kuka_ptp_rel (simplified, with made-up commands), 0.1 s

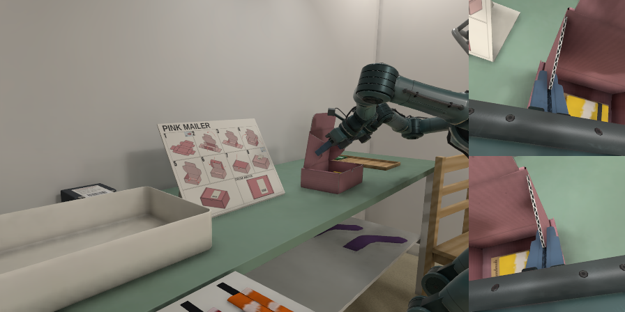R joints 75 19 -74 108 30 -99 78, 538 -29 145, 75 -4 -67, -6 -100 -1, 2. L joints 114 43 -118 120 49 -67 94, 538 174 144, 74 5 -67, 6 -100 0, 2. Torso joints 308. Base. Camera 0 1288 331, 64 -75 -17, -76 -65 0

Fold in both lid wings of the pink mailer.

R: PTP_REL {A1 -2.25, A2 0.26, A3 -2.81, A4 2.33, A5 -8.12, A6 -0.19, A7 2.15}
R: GRIP(3.3)
L: PTP_REL {A1 -2.68, A2 0.12, A3 -1.69, A4 2.85, A5 -10.13, A6 -3.44, A7 5.52}
L: GRIP(3.5)
